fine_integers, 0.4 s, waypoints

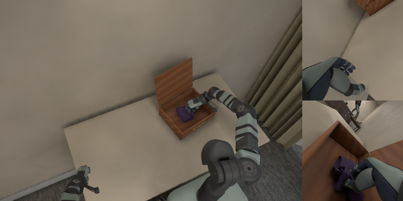R 567 -308 40, 5 15 -99, 28 95 15, 7, tips 12 21 105, 18 41 105, 3 41 106, -10 39 103. L 413 380 122, 1 1 -100, -92 39 -1, 45, tips 13 -10 104, 17 -68 105, 4 -68 105, -11 -68 102. Base. Camera -40 287 1375, 49 -26 -83, -43 -90 3
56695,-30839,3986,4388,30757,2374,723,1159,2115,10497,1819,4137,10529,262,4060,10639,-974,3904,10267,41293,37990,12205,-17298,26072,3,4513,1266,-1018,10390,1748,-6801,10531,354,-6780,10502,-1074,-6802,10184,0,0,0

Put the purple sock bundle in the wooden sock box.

56649,-30991,3849,4445,30797,2329,0,1356,3119,10156,1765,5044,10531,261,5419,10640,-1084,5613,10318,41325,37955,12215,-17298,26072,14,4515,1273,-1028,10392,1745,-6796,10534,357,-6787,10436,-1071,-6808,10180,-4,12,-6
